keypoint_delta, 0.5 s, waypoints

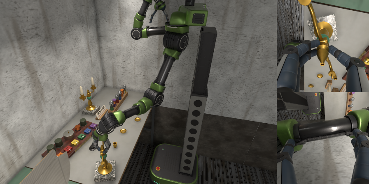R 170 239 1607, 0 100 0, -96 0 28, 126, tips 0 -75 146, 12 74 147, -12 74 147. L -221 842 792, 2 100 -1, -97 2 23, 17, tips 0 19 144, 12 -15 145, -12 -15 146. Base. Camera 1854, 0 49 87, 100 1 0

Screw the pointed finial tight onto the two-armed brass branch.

R501500501499500499499500499 L501498501533500516462501488t500487495i500510496m500510496 B500500500
